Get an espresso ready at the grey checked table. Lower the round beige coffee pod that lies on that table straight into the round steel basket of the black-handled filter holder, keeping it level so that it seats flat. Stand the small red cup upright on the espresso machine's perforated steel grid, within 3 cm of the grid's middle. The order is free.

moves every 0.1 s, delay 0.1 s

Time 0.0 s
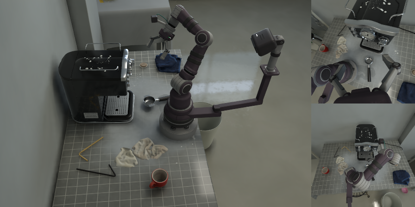C545 R497673500446577465445500583092e544645483

hold
R499504496500497500500
R498509489499491501500
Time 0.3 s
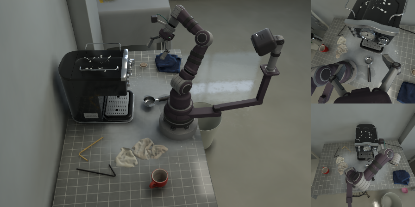C545 R497673500446577464444500583092e544645483

R497516481498485502500e515517514
R496521475498479503500e518523519
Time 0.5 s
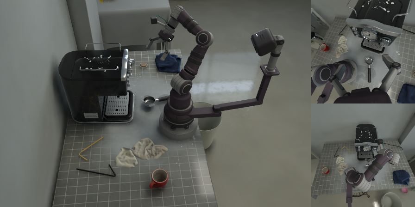C545 R497675498448576460439500579092e546647485

R495525471497476503500e516527523
R494526470497474503500e511527523
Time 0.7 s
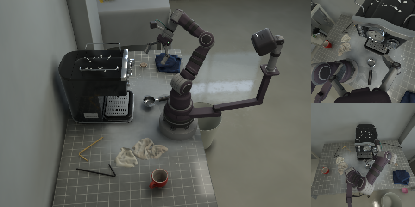C545 R496679494453574453430500571092e549651488

R494527469497474503500e505526524
R494527469496474503500
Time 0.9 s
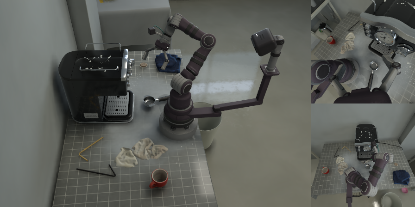C545 R495683489459573445420500561092e550655492

R495527468496474503500
R495527467496474502500
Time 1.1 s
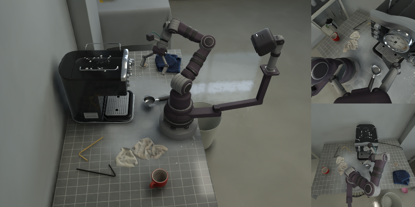C545 R494687484466571439413500549092e549659496

R495527465495474502500
R496528463494474502500
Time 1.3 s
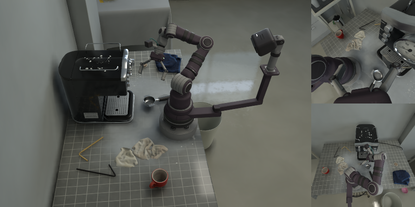C545 R493692479474569433407500536092e547663500

R497528459492475502500
R498529455489476502500
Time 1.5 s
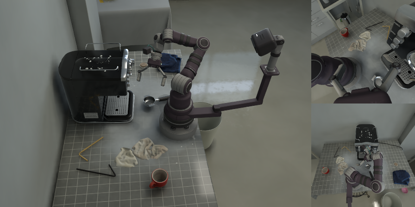C545 R493695474481567429403500526092e546665502

R499529448486478502500
R500529442483480502500
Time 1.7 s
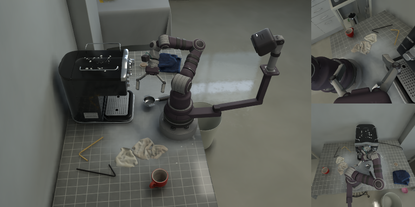C545 R492701465492562422401500511092e540673508

R502528436481482501500
R504526432479484500500e457553509
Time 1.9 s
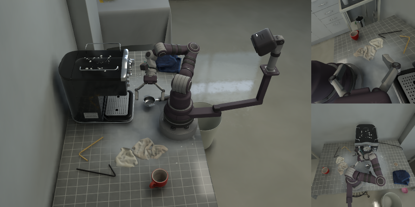C545 R492704458498556417400500503092e537676509

R505526430478486499500e452553502
R506525428478487498500e448547495
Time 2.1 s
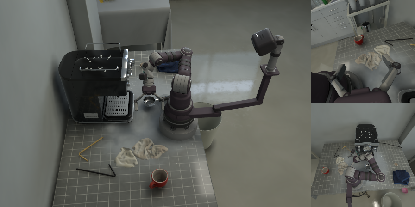C545 R493709445507543410400500492092e527688512

R508526428480490497500e447537489
R510527429484494497500e447530483
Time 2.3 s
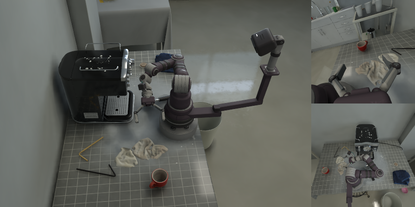C545 R494713433514532406401499485092e519695510

R513528432490500498500e451526479
R515528437496505499500e456523475
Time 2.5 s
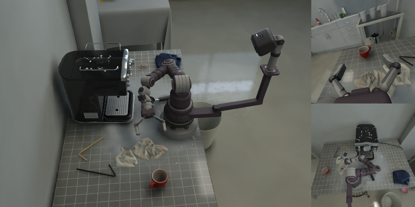C545 R495717422517525405402499483092e510699507

R516525445501509500500e462522473
R515521454505512500500e470522472
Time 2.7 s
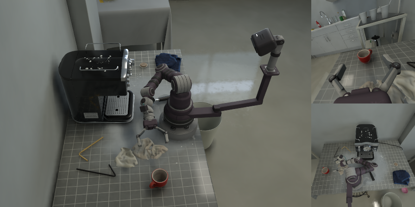C545 R497720415515523404401499485092e507701505

R513517466506511500500e478519475
R510513476506509500500e485515479
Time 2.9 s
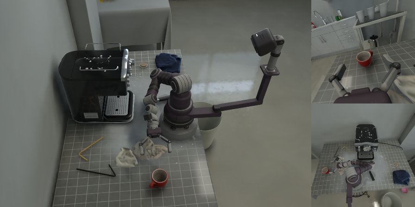C545 R500724406507526404400500492092e500707499

R506509486504506500500e491510486
hold
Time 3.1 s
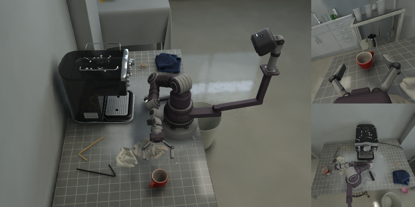C545 R501725403503528404400500496092e498709496

R501503497
hold
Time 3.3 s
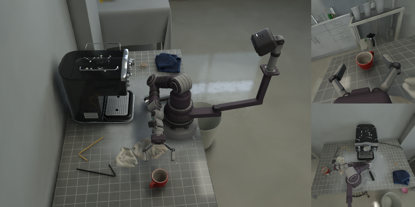C545 R502726403502529404400500498092e497709495

hold
hold
R500501499
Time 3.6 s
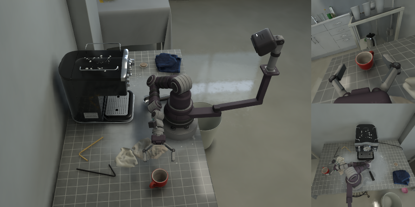C545 R502726403502529404400500498092e497709495

R501508492e491501491
R501515484e482502481
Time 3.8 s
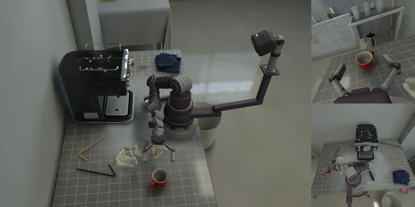C545 R502726402502529404400500498092e497709495

R501521478e477502473
R501521478e478502471
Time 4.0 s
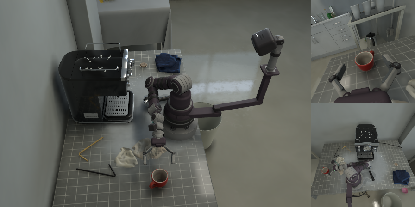C545 R502729399502529404400500497092e493710491

R501518482e482501474
R501513487e487500480
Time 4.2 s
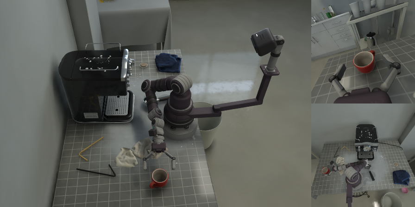C545 R502732395503529404400500497092e490710486

R500508492
hold
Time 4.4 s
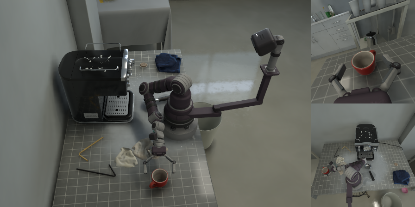C545 R502734394502529404400500497092e489710484

hold
hold
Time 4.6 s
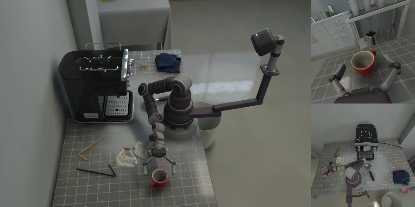C545 R502734393502529404400500498092e488710483

hold
R500500500500500500460
R500500500500500500460
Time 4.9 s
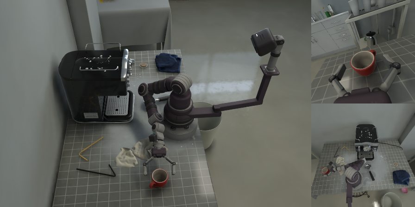C545 R502734393502529404400500498091e488710483

R500500500500500500460
R500500500500500500460
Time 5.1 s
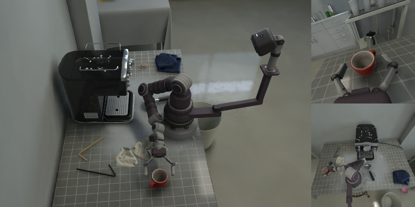C545 R502734393502529404400500498079e488710483

R501500500500500500461
hold
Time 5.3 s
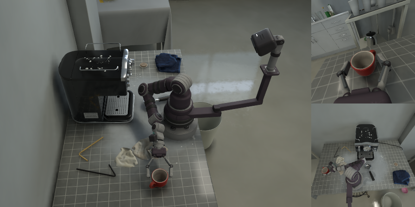C545 R502734393502529404400500498062e488710483

hold
R500500500
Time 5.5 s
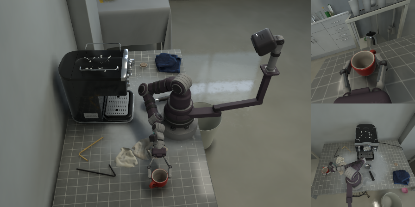C545 R502734393502529404400500498060e488710483

hold
hold
R499490513e495484510
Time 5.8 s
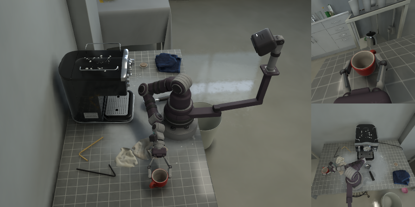C545 R502734393502529404400500498060e488710483

R496480527e495468523
R490471544
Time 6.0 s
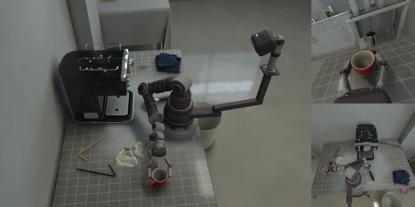C545 R502732396502529404400500498060e487706486

R483469554500499500500
R473474560500498500500
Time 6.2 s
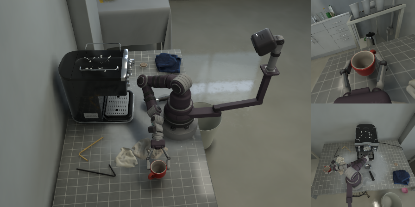C545 R500729402502529404400500498060e487703489

R465480561
R461486564500499499500
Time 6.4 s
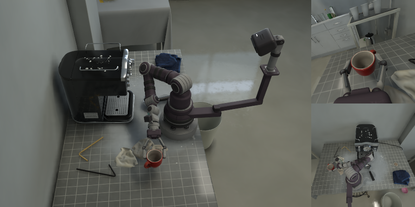C545 R494724414503529404400499496060e492686500

R463489567500502499500
R474489571500508499500
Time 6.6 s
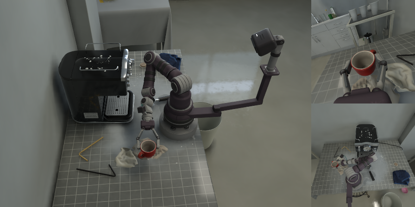C545 R490722421504529404400500496060e495682502

R486488573500514500500
R498488570500520500500
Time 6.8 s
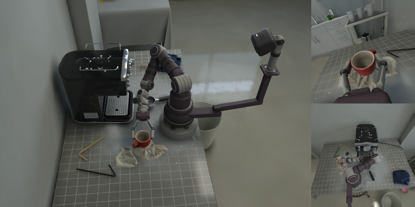C545 R485720435498529404400500502060e506673507

R504489565500524500500
R506492556500526500500
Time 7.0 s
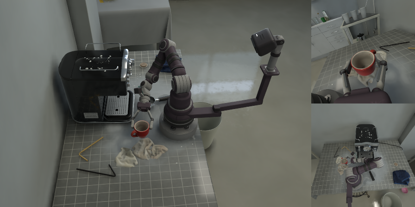C545 R485718446486529405401500515060e516668509

R504494548500526500500
R500497542500527500500
